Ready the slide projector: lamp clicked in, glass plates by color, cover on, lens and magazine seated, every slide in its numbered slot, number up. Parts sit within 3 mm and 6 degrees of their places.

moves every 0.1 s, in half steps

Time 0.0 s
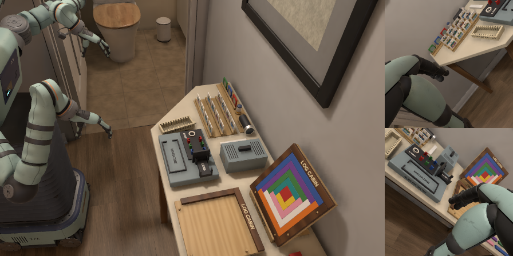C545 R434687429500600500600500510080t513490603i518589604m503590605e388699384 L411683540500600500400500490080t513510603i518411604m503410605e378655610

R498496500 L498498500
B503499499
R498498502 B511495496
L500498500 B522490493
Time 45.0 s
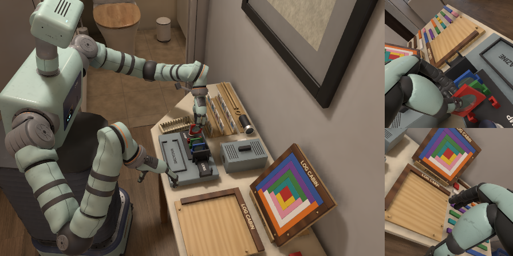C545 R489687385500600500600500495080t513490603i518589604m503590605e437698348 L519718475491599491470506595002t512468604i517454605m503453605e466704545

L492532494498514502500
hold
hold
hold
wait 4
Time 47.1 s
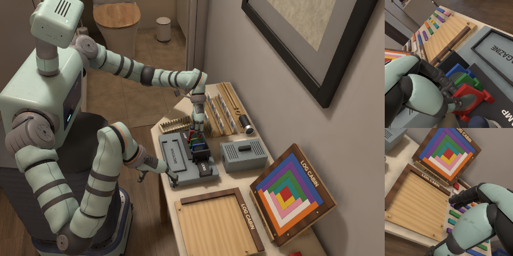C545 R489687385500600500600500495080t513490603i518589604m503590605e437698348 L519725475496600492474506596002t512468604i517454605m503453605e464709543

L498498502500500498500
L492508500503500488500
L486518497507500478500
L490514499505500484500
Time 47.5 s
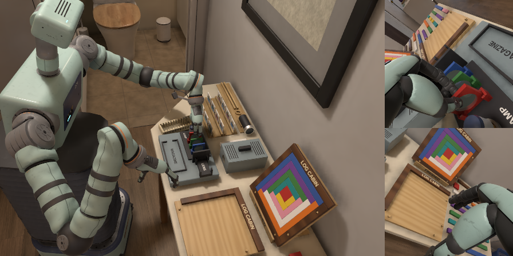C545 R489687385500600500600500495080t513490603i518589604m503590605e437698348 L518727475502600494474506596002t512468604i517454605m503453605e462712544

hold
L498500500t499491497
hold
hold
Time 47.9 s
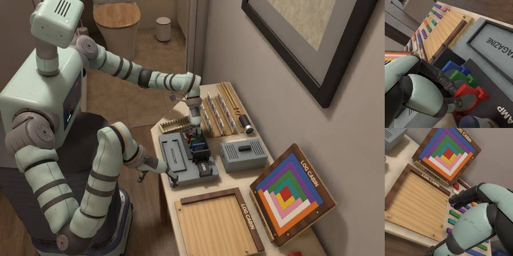C545 R489687385500600500600500495080t513490603i518589604m503590605e437698348 L517728474506600495474506596002t512468604i517454605m503453605e461713544

L498496502t500494498i500504499
Lt500498500i500501500m500501500
Lt500501500i500499500m500499500
L498496502t500501500
Lt500502500i500498500m500498500
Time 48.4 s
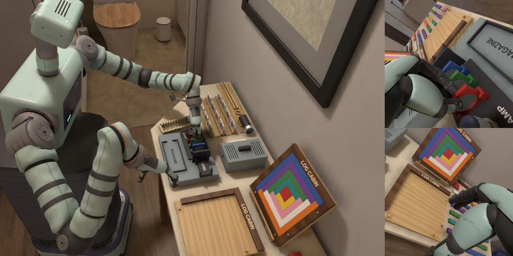C545 R489687385500600500600500495080t513490603i518589604m503590605e437698348 L517728474506600495474506596004t512470604i517453605m503452605e461713544

L498496502t500502500i500497500m500497500
Lt500504500i500496500m500496500
L498490500i500496500m500496500
L500470502t501503500i500497500m500497500
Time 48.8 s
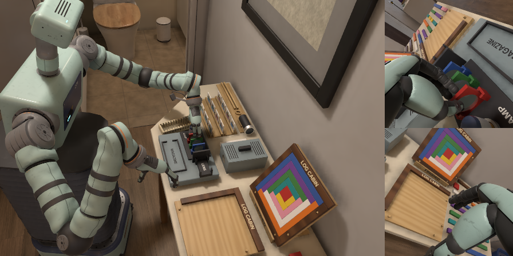C545 R489687385500600500600500495080t513490603i518589604m503590605e437698348 L517727474506600495474506596012t512473604i517449605m503448605e461713544

L504450506502500500500i500498500m500498500
L519448523502502502500i500498500
L536456540502502504500
L542476544
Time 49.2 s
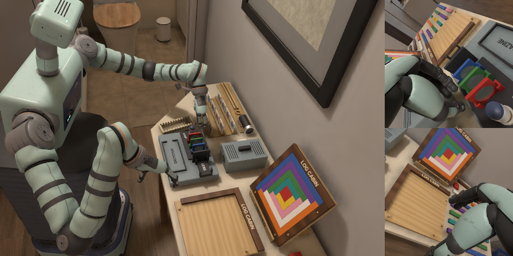C545 R489687385500600500600500495080t513490603i518589604m503590605e437698348 L523717480504600497475504597015t513474604i517447605m503447605e466705546

L536496540
L521502525
hold
L498496500502500500500
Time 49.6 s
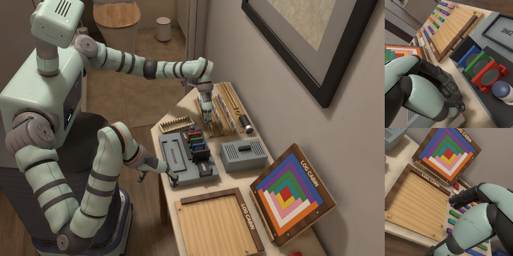C545 R489687385500600500600500495080t513490603i518589604m503590605e437698348 L527718484504600497475504597015t513474604i517446605m503447605e467703547

hold
hold
B501499500
B505494500
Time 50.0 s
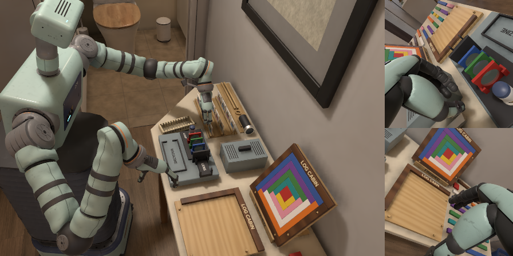C545 R489687385500600500600500495080t513490603i518589604m503590605e437698347 L527718484504600498475503597015t513474604i517446605m503447605e467702546

B512483500
B520471500
B526461500
B531455500
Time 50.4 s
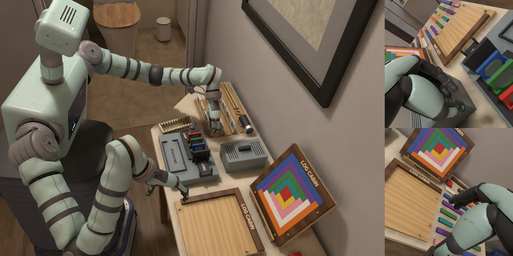C545 R498687371500600500600500495080t513490603i518589604m503590605e444699336 L536718470504600497475503597015t513474604i517446605m503447605e475702534

B533452500
L496496504 B533453500
B530457500
B525465500
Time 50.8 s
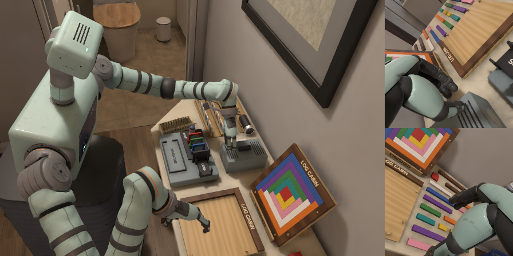C545 R510687352500600500600500495080t513490603i518589604m503590605e458698315 L548718451504600498475503597015t513474604i517446605m503447605e487702514

B518475500
B510486500
hold
hold
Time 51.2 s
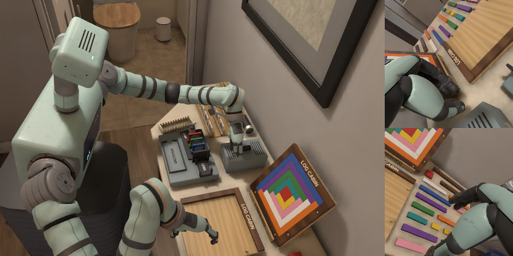C545 R514687344500600500600500495080t513490603i518589604m503590605e463698307 L553718444504600498475503597015t513474604i517446605m503447605e492703507

hold
hold
hold
hold
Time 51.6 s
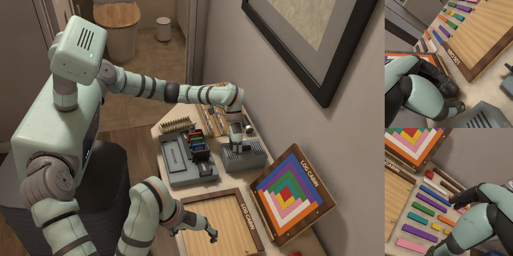C545 R514687345500600500600500495080t513490603i518589604m503590605e462699307 L552718444504600498475503597015t513474604i517446605m503447605e492702506

hold
hold
hold
hold
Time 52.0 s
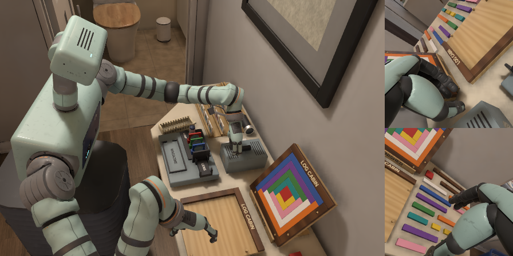C545 R514686345500600500600500495080t513490603i518589604m503590605e462698307 L552718444504600498475503597015t513474604i517446605m503447605e492702507

L519494521t500506500i500494500m500494500
L540490542502502502500t500509500i500491500m500491500
L555498559502502504500
L558512565502502504500
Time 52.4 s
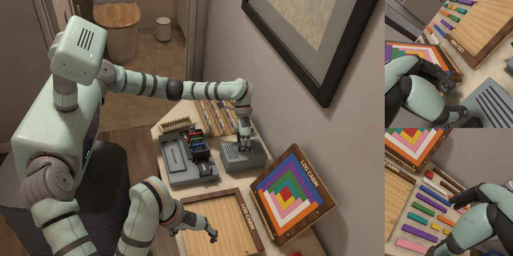C545 R514687345500600500600500495080t513490603i518589604m503590605e462698307 L562718454501600498476502597031t513482604i518438605m503439605e495698506

L543534549504502502500
L522548527504502502500
L507534512t500501500
hold
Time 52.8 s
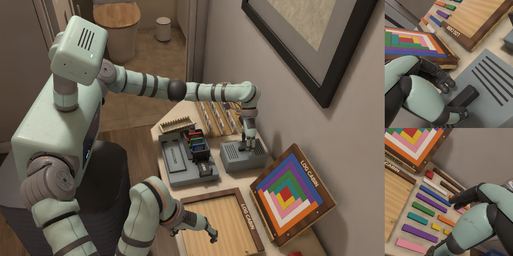C545 R514687345500600500600500495080t513490603i518589604m503590605e462698307 L567726459499600500477500597033t512483604i518437605m503438605e496696503

hold
hold
hold
hold
L498508500t500495500i500504500m500505500
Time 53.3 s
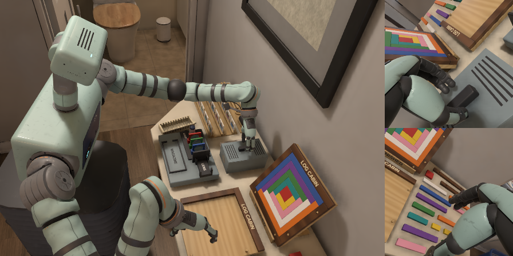C545 R514687345500600500600500495080t513490603i518589604m503590605e462698307 L567726459500600500477500597033t512484604i518437605m503438605e496697503

L498518500
L498516500i500504500m500505500
L498510502t500496500i500504500m500505500
Lt500497500i500504500m500505500
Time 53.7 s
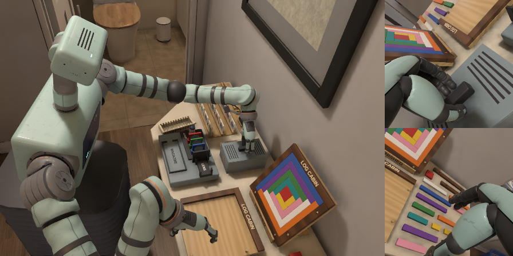C545 R514687345500600500600500495080t513490603i518589604m503590605e462698307 L567730459500600500477500597023t513479604i517442605m503443605e496698502

Lt500497500i500504500m500505500
Lt500496500i500504500m500505500
Li500504500m500505500
L498498500t500496500i500504500m500499500
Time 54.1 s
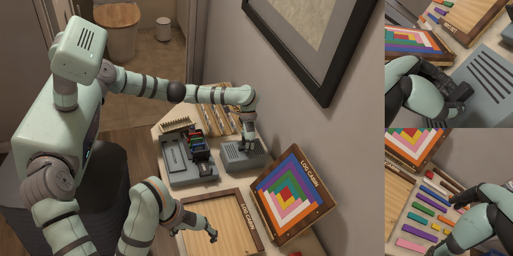C545 R514687345500600500600500495080t513490603i518589604m503590605e462698307 L567730459500600500477500597015t513475604i517447605m503449606e496698502

Lt500501500i500504500
Li500504500m500498499
L498492502t501493498i500504499m500504499
L496464502t502477492i499512495m501510497
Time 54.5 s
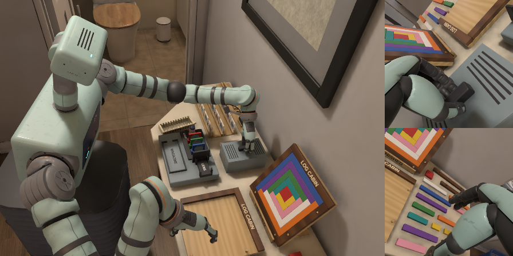C545 R514687345500600500600500495080t513490603i518589604m503590605e462698307 L567730459500600500477500597014t513476604i518450605m503448605e496698502

L496434500500496498500t505464483i499520490m501514495
L492414498500484498500t505463480i499523488m501513494
L484408493500472500500m500514493
L475414489500466500500i499524488
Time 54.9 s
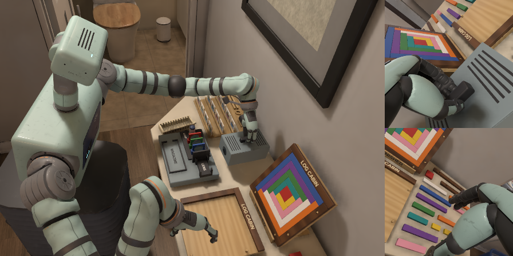C545 R514687345500600500600500495080t513490603i518589604m503590605e462698307 L566714458500600500466500594009t513472604i518450605m504450605e496693507

L467422482498464500500
L457432475498464500500
L450442471500464502500e497488518
L448454469500468502500
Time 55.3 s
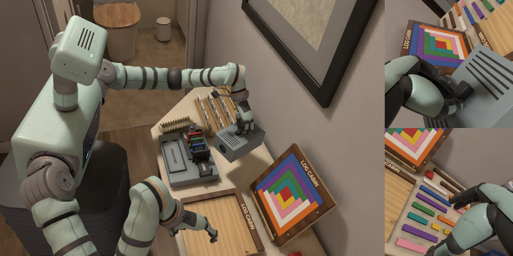C545 R514687345500600500600500495080t513490603i518589604m503590605e462698307 L559700454501600500445500583009t513472604i517450605m502450605e495690513

L452466471498476500500
L469480482498486500500
hold
hold
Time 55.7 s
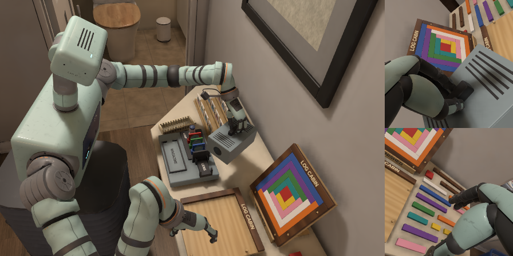C545 R514687345500600500600500495080t513490603i518589604m503590605e462698307 L551695449501600500432500574009t513472604i517450605m502450605e495688515

hold
B500500501
B500500510
B501500525
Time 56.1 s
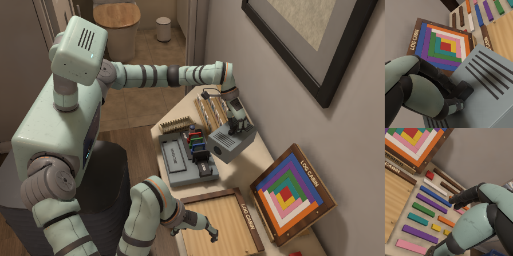C545 R515687346500600500600500496080t513490603i518589604m503590605e464698308 L551695451500600500432500573009t513472604i517450605m502450605e494688516

Lt503465481i499525487m502514493 B501501542
B501501554
B501501561
B501501563
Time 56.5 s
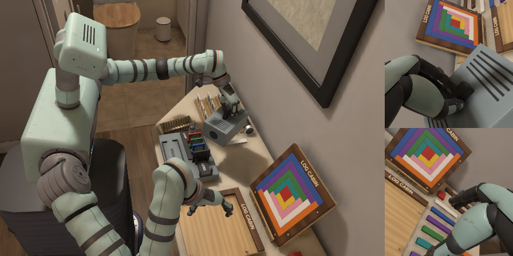C545 R525687362500600500600500509080t513490603i518589604m503590605e482698319 L547695470500600500423500564009t513472604i518450605m502450605e479688529

B501501558
B501501548
B501501534
B500500516
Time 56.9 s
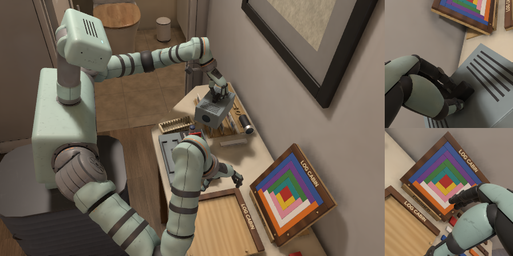C545 R534687384500600500597500526080t513490603i518589604m503590605e497698332 L537695495501600500413501549009t513472604i518450605m502450605e463688540

hold
hold
hold
L497496501
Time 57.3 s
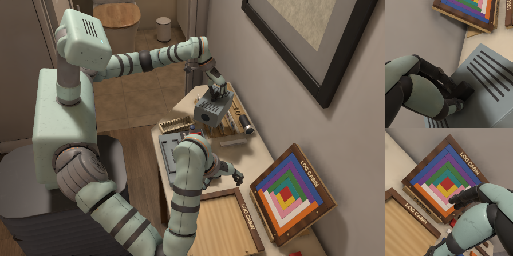C545 R534687384500600500596500527080t513490603i518589604m503590605e497698333 L536695495500600500413500549009t513472604i518450605m502450605e462688540

hold
hold
Lt503465481i498524487m502515492
hold
hold
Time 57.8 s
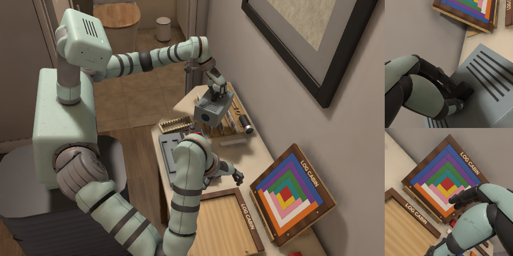C545 R534687385500600500596500527080t513490603i518589604m503590605e497698333 L536695495500600500413500549009t513472604i518450605m502450605e462688540

L487492489500490500500
L475488475501480498500
L465490463501472498500
L458494453500468500500
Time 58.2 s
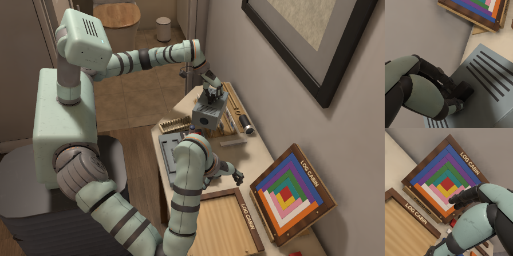C545 R534687385500600500596500527080t513490603i518589604m503590605e497698333 L531694489501600501406501534009t513472604i518450605m502450605e462686541

L455496450500468500500
L457496451499466497500
L461498457499466497500
L465502463500466500500e521478485
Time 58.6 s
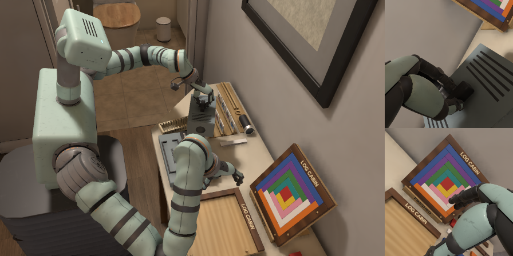C545 R534687385500600500596500527080t513490603i518589604m503590605e497698333 L523695479503600502400502509009t513472604i518450605m502450605e464681541

L470514467500466500500
L473526470500468500500
L481532482498470499500
L488534491498476499500
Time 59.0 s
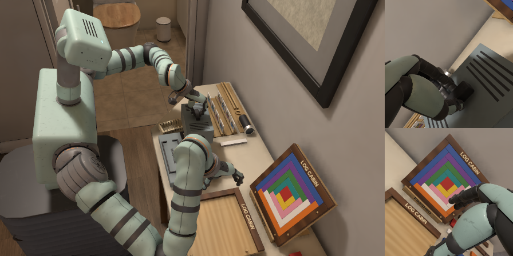C545 R534687384500600500596500527080t513490603i518589604m503590605e497698333 L518701473503600502401503485009t513472604i518450605m502450605e468677537

L493520497500486500500t502465481m503516491
hold
L498496499
hold
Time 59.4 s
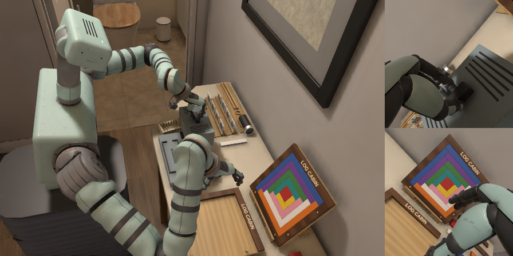C545 R534687384500600500596500527080t513490603i518589604m503590605e497698333 L518703473502600502402503481009t512473604i518450605m500451604e469677536

L497496501
hold
L497506501498500499500
L500524500495498502500
L500542500
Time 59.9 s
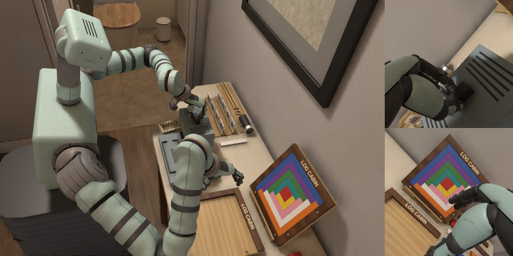C545 R534687384500600500596500527080t513490603i518589604m503590605e497698333 L518706473502600501402502481009t512473604i518450605m500451605e468680537

L498550499
L496546499
L497534497e491538494
L497520497
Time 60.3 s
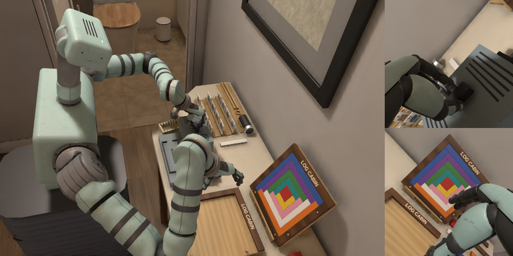C545 R534687385500600500596500527080t513490603i518589604m503590605e497698333 L518717473501600500402501481009t512473604i518450605m500451605e466688536

L498506499t502465481m504516491
hold
hold
Lm500515493
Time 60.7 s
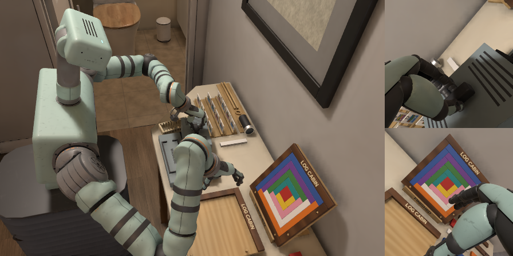C545 R534687384500600500596500527080t513490603i518589604m503590605e497698333 L518718472501600500402501481009t512473604i518451605m505450605e466690536

L497496501500498500500m499514493
L497500501501494503500
L498504499501492503500m504517490
L498506499
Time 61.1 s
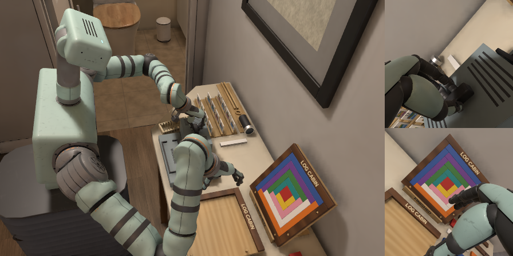C545 R534687385500600500596500527080t513490603i518589604m503590605e497698333 L518719473500600501403500478009t511473604i518451605m500450605e467689535

L496508499
L496512500m502516492
hold
L498512499
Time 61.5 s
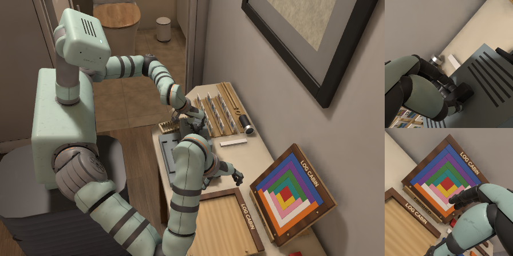C545 R534686384500600500596500527080t513490603i518589604m503590605e497699333 L518719473501600501403501476009t511473604i518451604m502450605e467690535

hold
L496512500t508463479i499521489m503513494
hold
L496502500
L497486501
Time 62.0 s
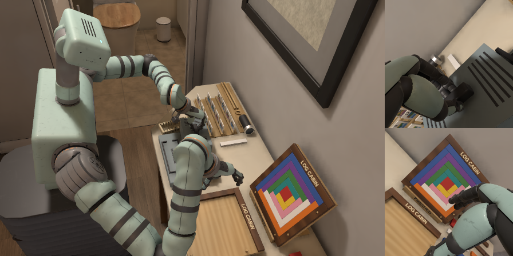C545 R534687384500600500596500527080t513490603i518589604m503590605e497699333 L518719472500600501403500477009t511473604i517451605m502450605e467689535

L497470501
L496456500
L494452500
L496452499
